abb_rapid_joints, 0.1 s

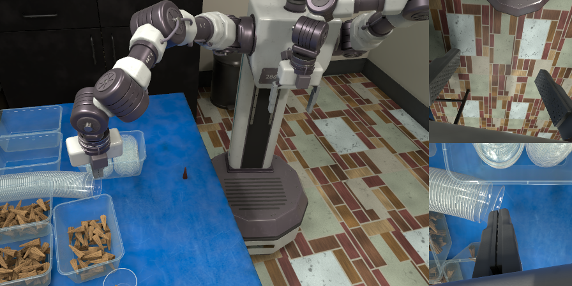R joints -58 145 14 50 -76 50 69, 505 -557 71, -17 -10 -98, -37 93 -3, 0. L joints 131 3 -89 124 -67 35 -141, 307 -38 137, 0 0 -100, 0 100 0, 104. Torso joints 499. Camera 1132 -381 723, -75 12 -65, 9 99 8
T_ROB_R: MoveAbsJ [-58.0,145.2,14.0,50.4,-75.8,49.8,68.6], vmax, fine, tool0;
T_ROB_R: g_MoveTo 0.0;
T_ROB_L: MoveAbsJ [130.7,3.0,-88.6,123.8,-67.2,34.7,-141.4], vmax, fine, tool0;
T_ROB_L: g_MoveTo 104.0;
Set_torso [498.5];

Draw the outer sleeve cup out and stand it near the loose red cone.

T_ROB_R: MoveAbsJ [-57.2,143.0,12.7,49.3,-72.7,54.1,76.4], vmax, fine, tool0;
T_ROB_R: g_MoveTo 0.3;
